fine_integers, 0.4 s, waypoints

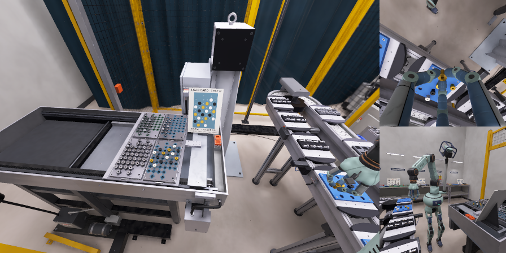R 318 -365 94, 0 -1 -100, 100 -1 0, 12, tips 0 -14 145, 11 6 145, -14 7 145. Base. Camera 54 212 626, 75 1 -66, 2 -100 0
31768,-36544,9372,22273,22098,-59,1222,0,-1381,14461,1140,607,14494,-1388,712,14526,0,0,0

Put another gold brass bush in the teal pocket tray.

34618,-21498,9731,20275,24015,36,1103,0,705,13253,-1553,-790,12495,1363,-911,12425,13,-7,-1
